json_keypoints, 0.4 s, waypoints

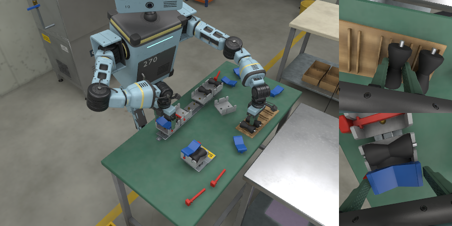R 371 -172 90, 0 -1 -100, 99 16 0, 104. L 638 235 31, 0 0 -100, 11 -99 0, 28. Base. Camera 1202 -788 1150, -57 44 -69, 63 77 -3
{"right": {"points": [371.7, -171.6, 210.2, 310.3, -182.5, 90.4, 432.6, -162.1, 90.1]}, "left": {"points": [637.8, 234.8, 151.3, 640.9, 211.7, 31.3, 635.6, 259.0, 31.4]}, "base": [0.0, 0.0, 0.000]}

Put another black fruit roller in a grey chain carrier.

{"right": {"points": [372.5, -173.4, 227.5, 311.3, -184.3, 107.6, 433.5, -163.9, 107.4]}, "left": {"points": [637.2, 235.4, 172.7, 639.7, 215.0, 52.8, 635.2, 255.0, 52.7]}, "base": [-0.7, 0.1, 0.000]}
